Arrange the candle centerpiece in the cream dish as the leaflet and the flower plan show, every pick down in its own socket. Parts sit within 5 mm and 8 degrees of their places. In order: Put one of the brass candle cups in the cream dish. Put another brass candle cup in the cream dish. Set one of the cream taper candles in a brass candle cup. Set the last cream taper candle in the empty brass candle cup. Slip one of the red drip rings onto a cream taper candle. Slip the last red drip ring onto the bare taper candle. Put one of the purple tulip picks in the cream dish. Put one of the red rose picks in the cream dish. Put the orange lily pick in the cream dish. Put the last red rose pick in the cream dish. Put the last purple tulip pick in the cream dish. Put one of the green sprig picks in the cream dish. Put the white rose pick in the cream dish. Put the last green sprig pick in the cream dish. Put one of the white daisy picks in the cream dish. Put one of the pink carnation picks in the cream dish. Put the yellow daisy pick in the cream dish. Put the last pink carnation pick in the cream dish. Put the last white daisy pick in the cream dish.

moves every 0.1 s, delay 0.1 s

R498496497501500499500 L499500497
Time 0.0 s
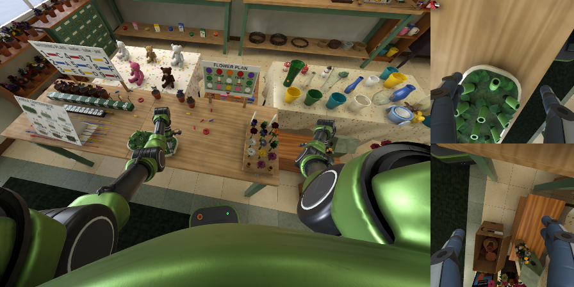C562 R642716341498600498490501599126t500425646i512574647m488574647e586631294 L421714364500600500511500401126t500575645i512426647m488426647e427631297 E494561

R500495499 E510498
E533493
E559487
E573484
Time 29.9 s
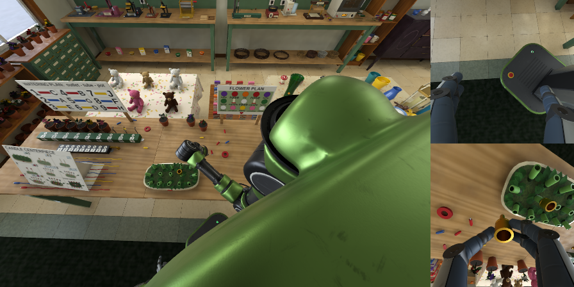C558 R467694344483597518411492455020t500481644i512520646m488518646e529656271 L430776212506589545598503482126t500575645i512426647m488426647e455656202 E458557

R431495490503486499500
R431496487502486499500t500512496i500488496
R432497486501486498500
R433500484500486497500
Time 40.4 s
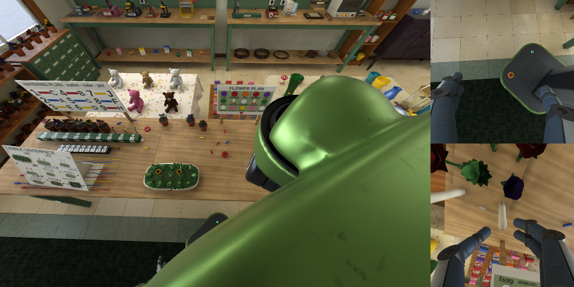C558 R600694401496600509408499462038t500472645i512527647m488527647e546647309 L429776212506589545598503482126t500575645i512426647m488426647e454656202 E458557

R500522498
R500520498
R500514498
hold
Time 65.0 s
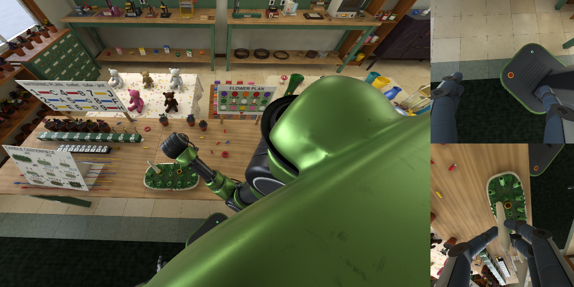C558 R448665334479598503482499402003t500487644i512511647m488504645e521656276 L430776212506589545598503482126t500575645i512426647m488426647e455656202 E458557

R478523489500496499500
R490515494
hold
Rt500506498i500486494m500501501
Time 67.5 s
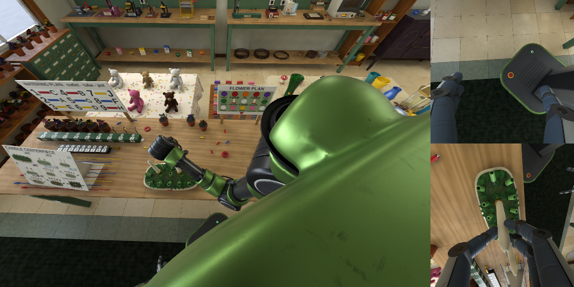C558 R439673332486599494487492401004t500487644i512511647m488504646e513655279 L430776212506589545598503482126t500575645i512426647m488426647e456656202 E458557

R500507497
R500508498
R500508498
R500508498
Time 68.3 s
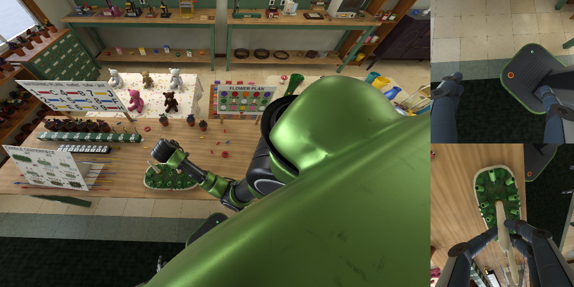C558 R439678332485599494487492401004t500487644i512511647m488504646e516656278 L430776212506589545598503482126t500575645i512426647m488426647e455656202 E458557

R500508498
R500508498
R500507498
hold
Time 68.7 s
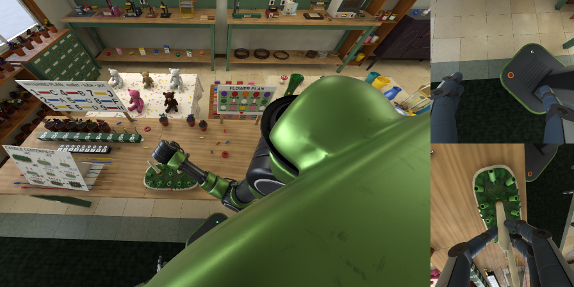C558 R439680332485599494487492401004t500487644i512511647m488504646e517656278 L430776212506589545598503482126t500575645i512426647m488426647e455656202 E458557

hold
R500500498t500509497i500485493m500499499
hold
hold
Rm500499500
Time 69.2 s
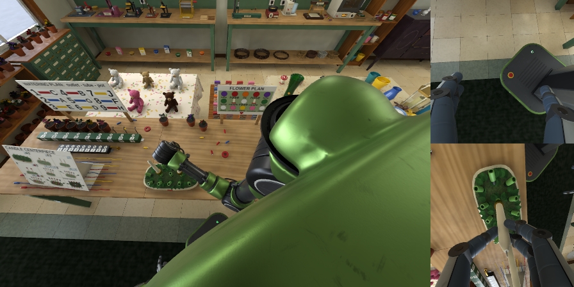C558 R439681332485599494487492401004t500487644i512511647m488504645e517656278 L430776212506589545598503482126t500575645i512426647m488426647e455656202 E458557

hold
hold
Rt500505498i500490496
Rt500501500i500498500m500500499
Rt500499500i500501500m500501500
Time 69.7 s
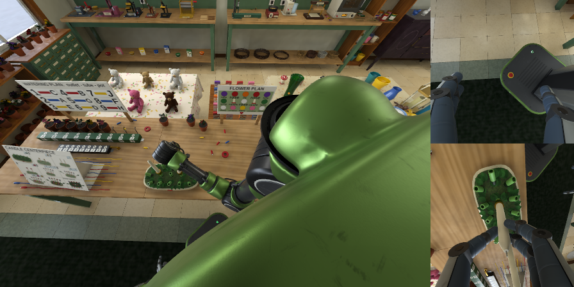C558 R439681332485599494487492401004t500487645i512512647m488504646e517656278 L430776212506589545598503482126t500575645i512426647m488426647e455656202 E458557

Rt500498500i500502500m500503500
Rt500496500i500503499m500504500
Rt500493500i500506499m500510500
Rt500485500i500515499m500524500
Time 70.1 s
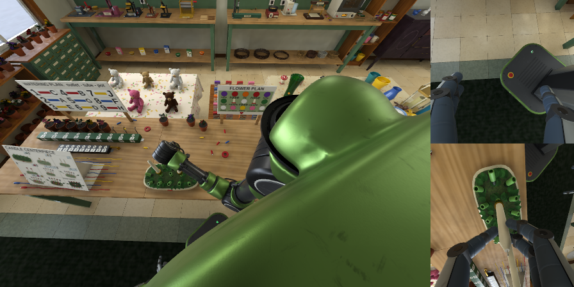C558 R439681332485599494487492401008t500485645i512515647m488506645e517656278 L430776212506589545598503482126t500575645i512426647m488426647e455656202 E458557

Rt500478500i500522499m500531500
Rt500482501i500519500m500524501
hold
hold
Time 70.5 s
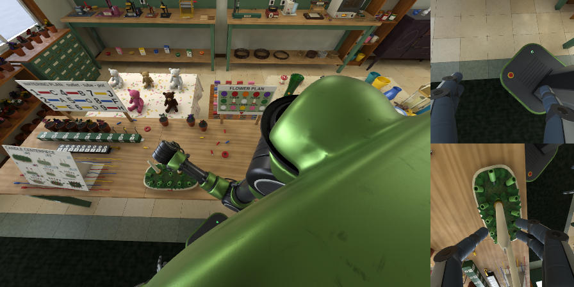C558 R439681332485599494487492401055t500463645i512535646m488535646e517656278 L430776212506589545598503482126t500575645i512426647m488426647e455656202 E458557

Rt500499500
R500495498
R500482498
R500469498
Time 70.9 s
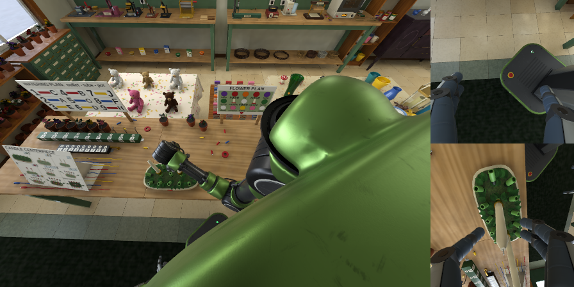C558 R439681332485599494487492401060t500461646i512538646m488538647e517656278 L430776212506589545598503482126t500575645i512426647m488426647e455656202 E458557

R500462498
R501463498499501501500
R503471500497505504500
R505479502494509508500
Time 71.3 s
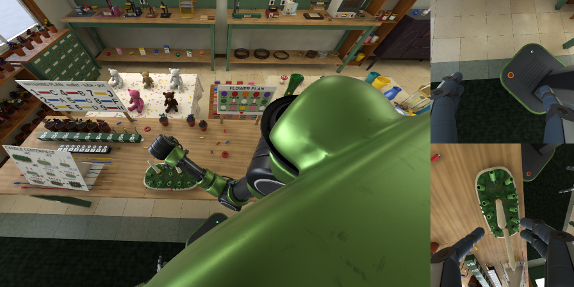C558 R439669332484599494486492401060t500461646i512538646m488538647e513655280 L430776212506589545598503482126t500575645i512426647m488426647e455656202 E458557

R508485504492512511500
R511488505491514513500
R513490506490515513500
R514492507489515513500
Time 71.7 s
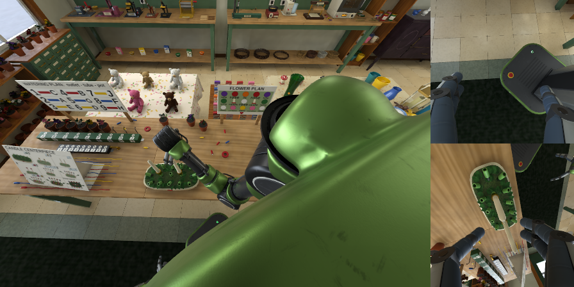C558 R442663333472595489476482405060t500461646i512538646m488538647e514655281 L430776212506589545598503482126t500575645i512426647m488426647e456656202 E458557

R515494508489515513500
R516497509489516512500
R518499509489516512500
R519501510488516511500
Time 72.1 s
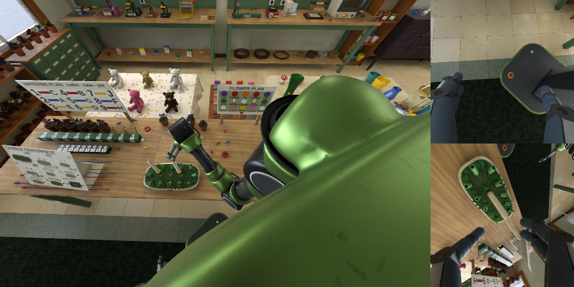C558 R447660337453587483462463415060t500461646i512538646m488538647e519656280 L430776212506589545598503482126t500575645i512426647m488426647e455656202 E458557

R520503510488516511500
R519504510488516511500
R520505510488516511500
R520507510487516510500
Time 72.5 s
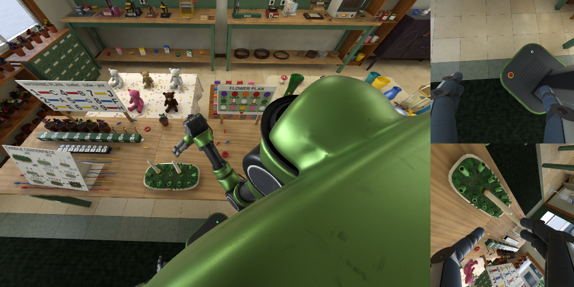C558 R453660340440578482454448428060t500461646i512538646m488538647e522656279 L430776212506589545598503482126t500575645i512426647m488426647e455656202 E458557

R521508510487517510500
R521510510487517509500
R521511510487516509500
R521512509486516509500
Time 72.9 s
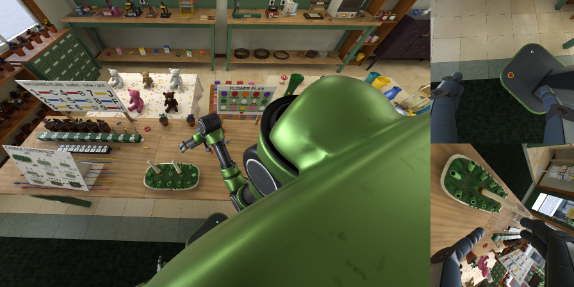C558 R459662345427567484449432447060t500461646i512538646m488538647e526656275 L430776212506589545598503482126t500575645i512426647m488426647e455656202 E458557

R522513510486516509500
R522514510486516509500
R522515510486516509500
R521516510487516508500
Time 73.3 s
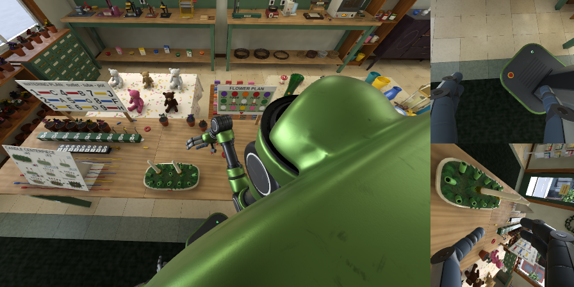C558 R467666349418556488450419470060t500461646i512538646m488538647e528656272 L430776212506589545598503482126t500575645i512426647m488426647e455656202 E458557

R521516510487516508500
R521517509486516508500
R521518509486516509500
R521518509486516509500
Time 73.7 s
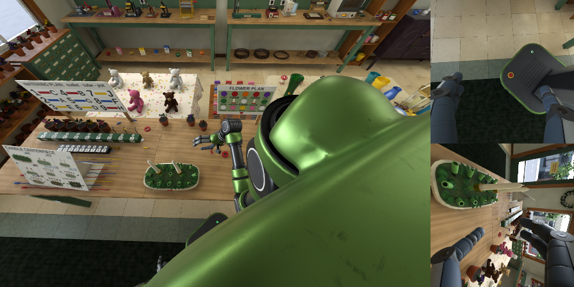C558 R475672354410544497456410496060t500461646i512538646m488538647e528656269 L430776212506589545598503482126t500575645i512426647m488426647e455656202 E458557

R521519509486517509500
R521519509486517509500
R520520509486516508500
R520520509487516508500
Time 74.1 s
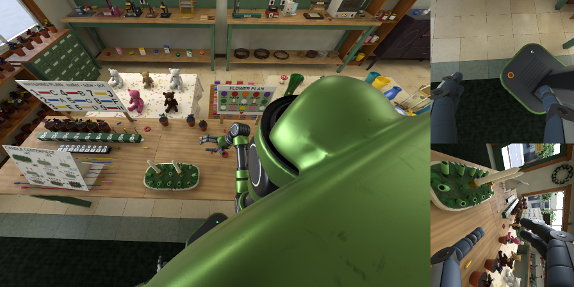C558 R481677357407535507466407517060t500461646i512538646m488538647e528656268 L430776212506589545598503482126t500575645i512426647m488426647e455656202 E458557

R519521509487516508500
R519521508486517509500
R519522508486517509500
R519522507486516509500
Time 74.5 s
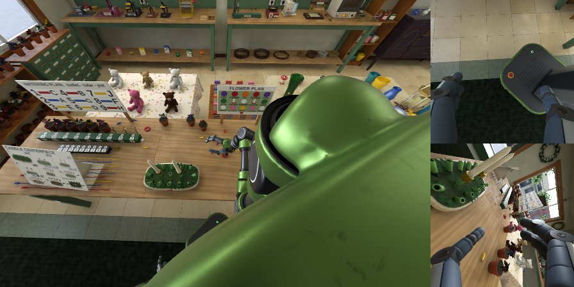C558 R488684361406528520481409537060t500461646i512538646m488538647e527656267 L430776212506589545598503482126t500575645i512426647m488426647e455656202 E458557

R519523508486516509500
R518523508486516509500
R518523508487516509500
R517523507487516508500
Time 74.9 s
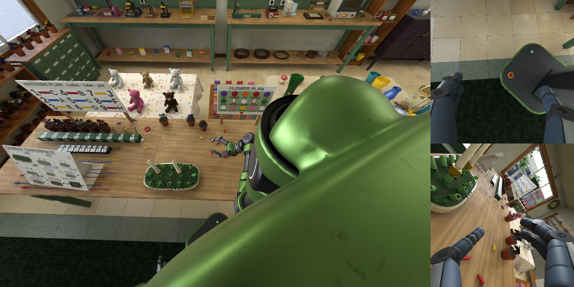C558 R494692365409522534500416554060t500461646i512538646m488538647e527656268 L430776212506589545598503482126t500575645i512426647m488426647e455656202 E458557

R517524506486517508500
R516524506486517508500
R516524506486517509500
R515524506487516509500
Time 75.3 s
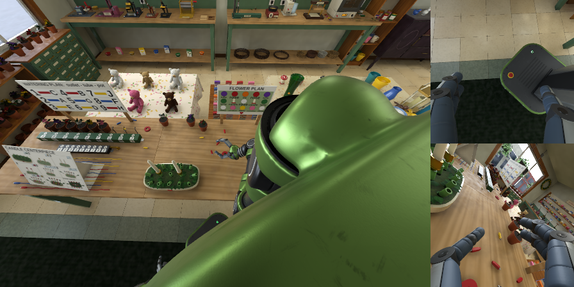C558 R501701368415519550522428566060t500461646i512538646m488538647e527656269 L430776212506589545598503482126t500575645i512426647m488426647e455656202 E458557

R515524506487516509500
R514524505486516509500
R513524505486517509500
R512524505486517509500
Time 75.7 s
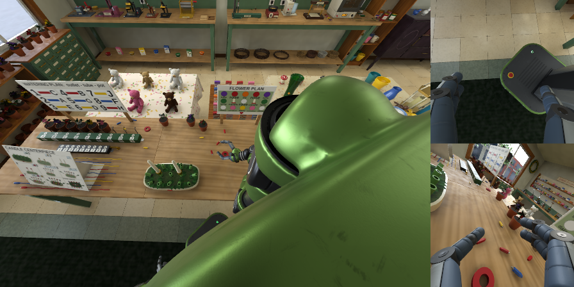C558 R506708371423519560540441570060t500461646i512538646m488538647e527656271 L430776212506589545598503482126t500575645i512426647m488426647e455656202 E458557

R511523504486517509500
R509523504486516509500
R508523503486516509500
R508524503487516508500
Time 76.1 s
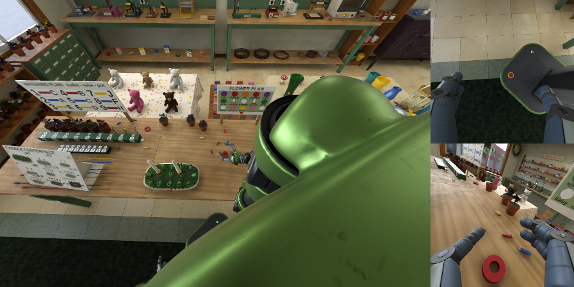C558 R510716374434522571560459569060t500461646i512538646m488538647e528656272 L430776212506589545598503482126t500575645i512426647m488426647e455656202 E458557

R507524501487516508500
R506524501488515508500
R504524500489513507500
R503521500492509505500
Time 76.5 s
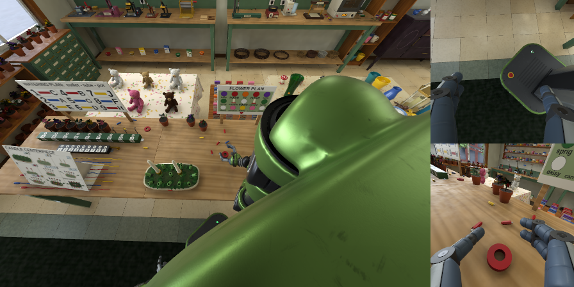C558 R512725375445528579575476561060t500461646i512538646m488538647e528656273 L430776212506589545598503482126t500575645i512426647m488426647e455656202 E458557

R501514499
hold
hold
hold
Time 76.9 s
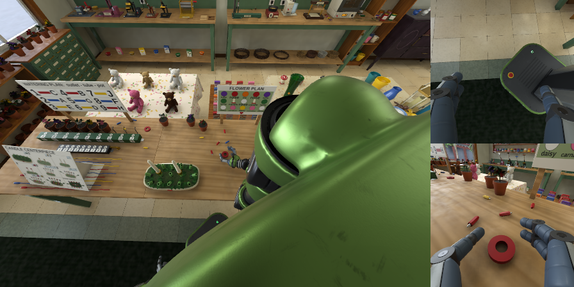C558 R513730376450531581581484556060t500461646i512538646m488538647e529656275 L430776212506589545598503482126t500575645i512426647m488426647e455656202 E458557

hold
R500500498500501500500
R501503497
R502510495
R504516495
R503521496
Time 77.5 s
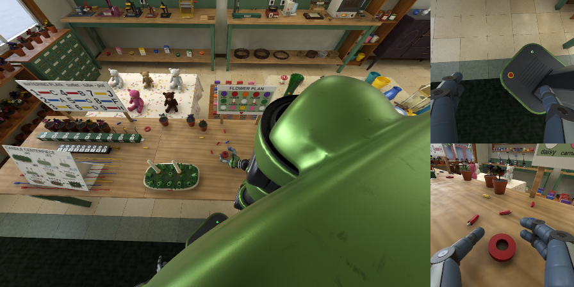C558 R513732375451531581581484556060t500461646i512538646m488538647e529656275 L430776212506589545598503482126t500575645i512426647m488426647e455656202 E458557

R502519497
R500512497
R500505498
hold
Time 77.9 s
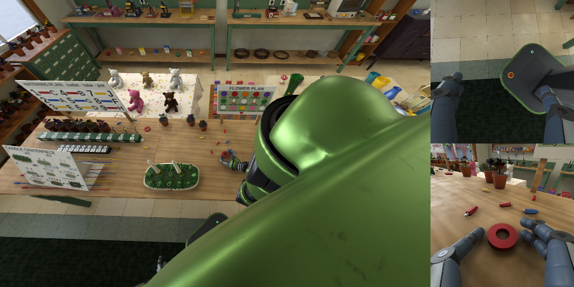C558 R514738374450531581581484556060t500461646i512538646m488538647e531656280 L430776212506589545598503482126t500575645i512426647m488426647e455656202 E458557

L500502498
hold
Rt500502500i500498500m500497500
Rt500511500i500489500m500489500
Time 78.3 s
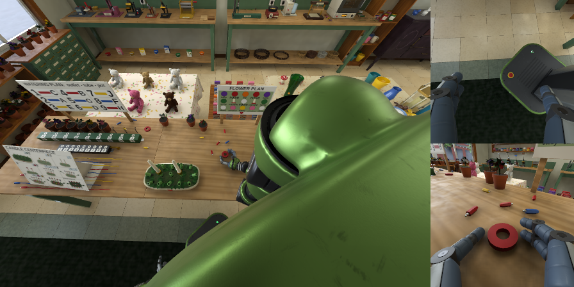C558 R514738375450531581582485556059t500461645i512538646m488538647e532656282 L430776212506589545598503482126t500575645i512426647m488426647e455656203 E458557

Rt500512500i500488500m500488500
Rt500502500i500499500m500499500
Rt500505499i500497499m500496499
Rt500507498i500496499m500494499
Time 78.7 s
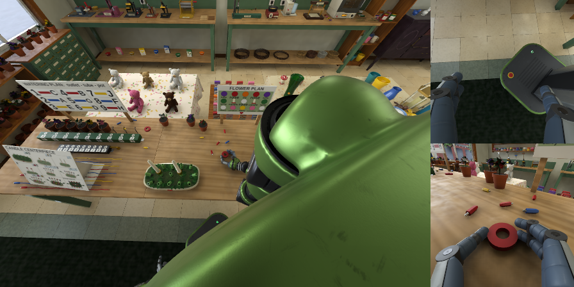C558 R514738375450531581582484556045t500468646i512531647m488531647e532656282 L430776212506589545598503482126t500575645i512426647m488426647e455656203 E458557

Rt500509498i500493499m500492499
R499493498i500494499m500492498
R498483497t500507499m500491499
R491467496499498500500t500507499i500497500m500489498
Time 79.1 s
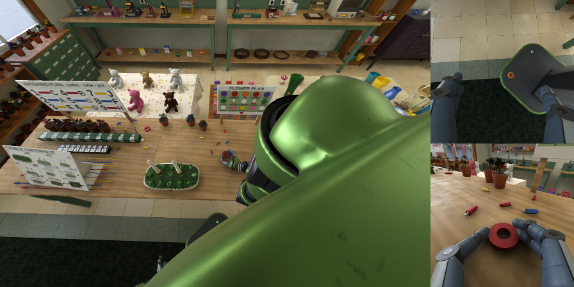C558 R514737374451531581581484556039t500471645i512524645m488531647e531656280 L430776212506589545598503482126t500575645i512426647m488426647e455656202 E458557

R482455493499495499500
R471448490498493499500
R463446488498492499500
R457447488498491499500
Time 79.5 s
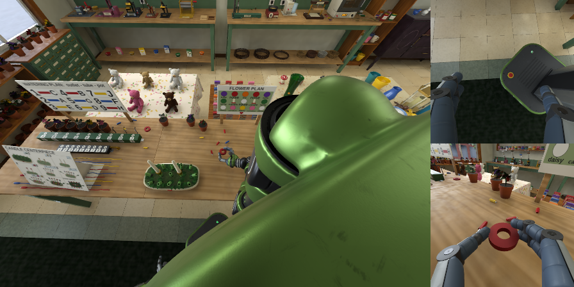C558 R507722373447534578578484560038t500472645i512522645m488531647e526656269 L430776212506589545598503482126t500575645i512426647m488426647e455656202 E458557

R454449487498491499500
R452450487498491499500
R451451486498492500500
R451452486498492500500
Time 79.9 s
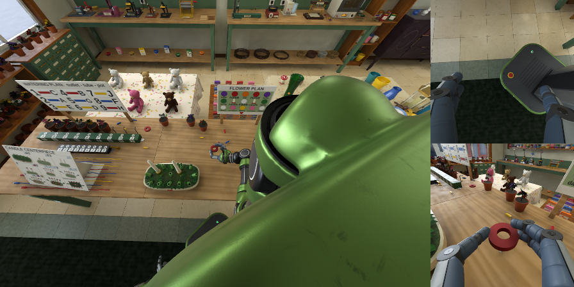C558 R492705369440538571571485568038t500472645i512522645m488531647e525655258 L430776212506589545598503482126t500575645i512426647m488426647e455656202 E458557

R451452485499493500500
R450453484499493500500
R450453483499493501500
R451454481499494501500
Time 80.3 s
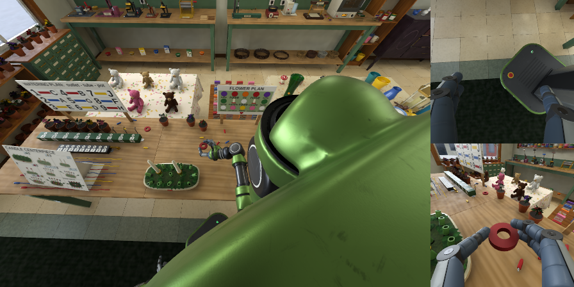C558 R472686364435540564565486575038t500472645i512522645m488531647e530654252 L430776212506589545598503482126t500575645i512426647m488426647e455656202 E458557

R451455479
R452456474
R453456470501499501500
R455458465502500502500
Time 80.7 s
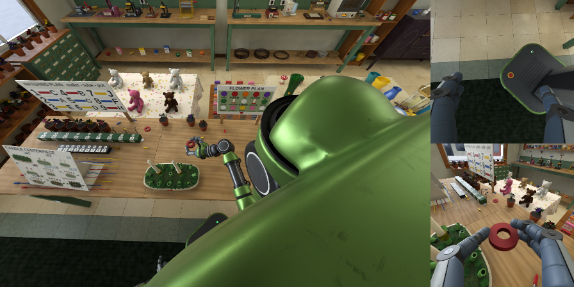C558 R458673357433541562563487577038t500472645i512522645m488531647e534654252 L430776212506589545598503482126t500575645i512426647m488426647e455656202 E458557

R457461461503501503500
R458471456504503504500
R460482455506504505500
R467498460506504504500
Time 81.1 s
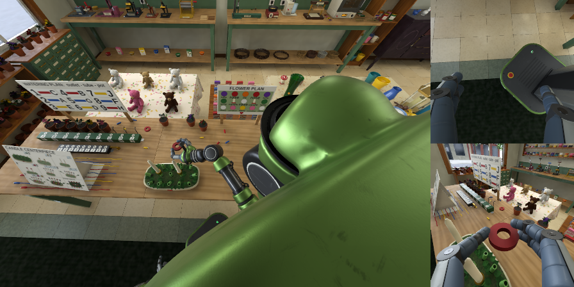C558 R443660345433536565565486575038t500472645i512522645m488531647e543653252 L430776212506589545598503482126t500575645i512426647m488426647e455656202 E458557

R476511469505503503500
R486514481503502502500
R494510490t500504499i500502500m500490498
Rt500502500i500503501m500492499
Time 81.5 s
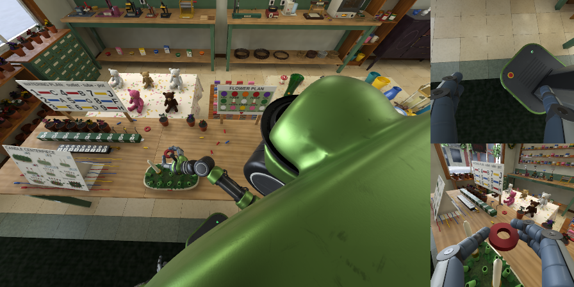C558 R435662336435531569568484571038t500472645i512522645m488531647e551652254 L430776212506589545598503482126t500575645i512426647m488426647e455656203 E458557

R499502497
Rt500503500
Rt500505499i500499500m500492499
Rt500507498m500491498
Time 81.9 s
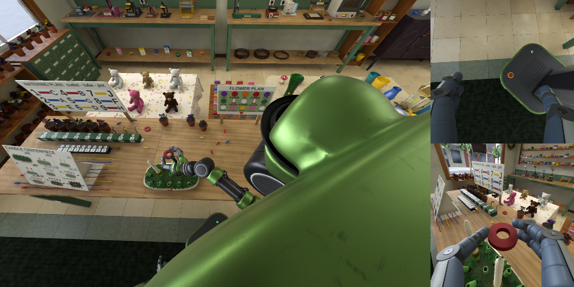C558 R435663336435530569568484571040t500470646i512525646m488530647e552652254 L430776212506589545598503482126t500575645i512426647m488426647e455656202 E458557

Rm500492498
R502502494t500503500i500501500m500493499
R505505490
R508507487t500503500
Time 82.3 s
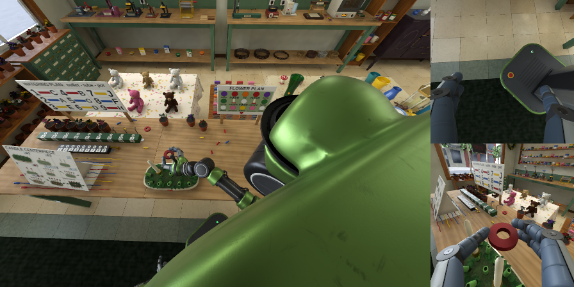C558 R435663335435530569568484571039t500471645i512524646m488531647e552651254 L430776212506589545598503482126t500575645i512426647m488426647e455656202 E458557

R509508485
R508510486m500494499
R506513487
R504516491
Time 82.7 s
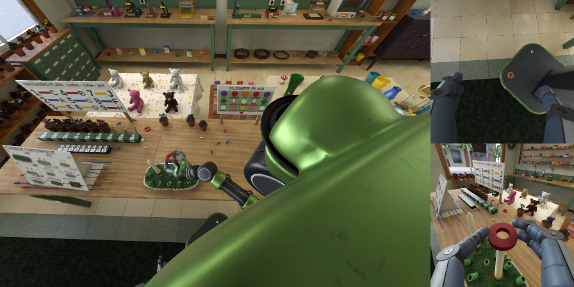C558 R438666331435530569568484571040t500470646i512525646m488530647e556650252 L430776212506589545598503482126t500575645i512426647m488426647e455656203 E458557

R502518493
R500524496
R500531496
R499537497
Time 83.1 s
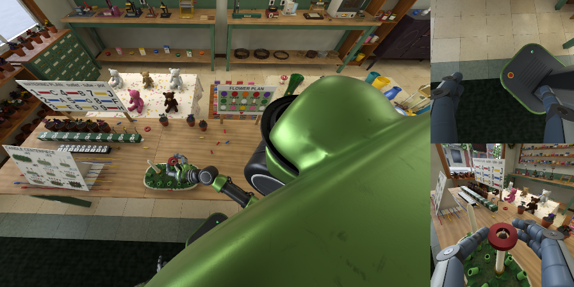C558 R439673330435530569568484571040t500470646i512525646m488530647e558649251 L430776212506589545598503482126t500575645i512426647m488426647e455656202 E458557

R500539497
R500540497499500499500
R500541498
R499541498
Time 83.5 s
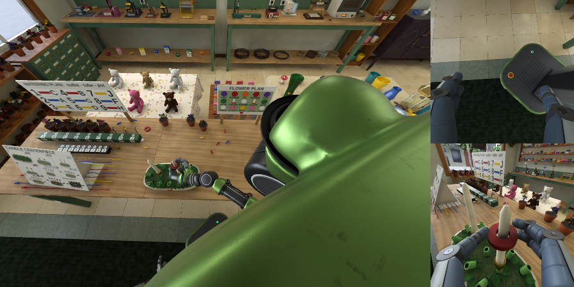C558 R439686330435531569568485571040t500470646i512525646m488530647e557649252 L430776212506589545598503482126t500575645i512426647m488426647e455656202 E458557

R499540498
R500535497
R500530497
R500525497
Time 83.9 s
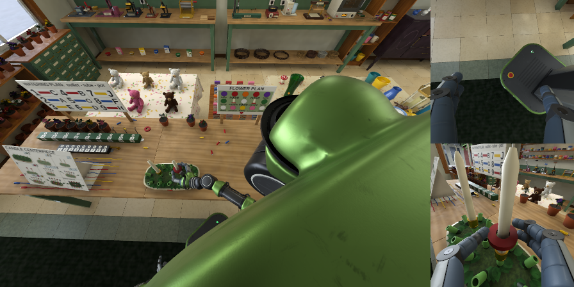C558 R440700330435531569568485571040t500470646i512525646m488530647e554651254 L430776212506589545598503482126t500575645i512426647m488426647e455656202 E458557

R499522498
R500518498
R500514498
R500509497
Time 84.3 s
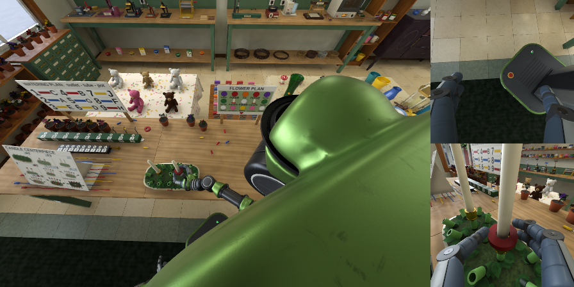C558 R440706330435531569568485571040t500470646i512525646m488530647e553651255 L430776212506589545598503482126t500575645i512426647m488426647e455656202 E458557

R499505497
hold
R499501498
hold
hold
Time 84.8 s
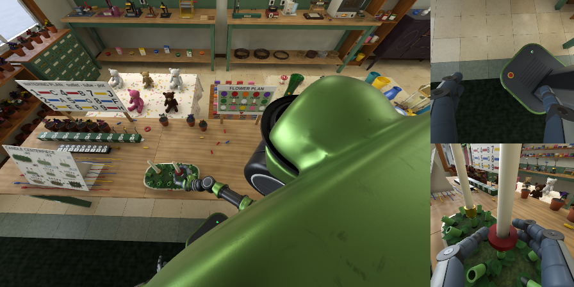C558 R440708329435531569568485571040t500470646i512525646m488530647e552652255 L430776212506589545598503482126t500575645i512426647m488426647e455656202 E458557

Rt500503499m500496499
Rt500501500m500499500
Rt500499500i500501500m500501500
Rt500497500i500503500m500502500
Rt500496500i500505500m500504500
Rt500494500i500509500m500506500
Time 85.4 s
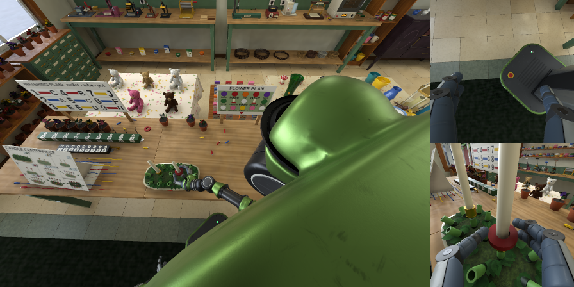C558 R440708330435531569568485571044t500468646i512527646m488532647e552652255 L430776212506589545598503482126t500575645i512426647m488426647e455656202 E458557

Ri500508500m500504500
Ri500506500
hold
hold
R502499494
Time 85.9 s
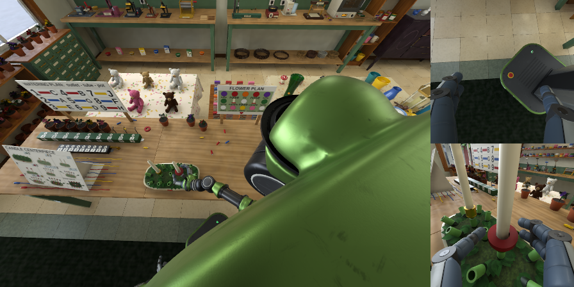C558 R440708330435531569568485571055t500463646i512535646m488536647e552652255 L430776212506589545598503482126t500575645i512426647m488426647e455656202 E458557

R510495486m500500499
R517492479
R521489477499500499500
R520486482498500497500
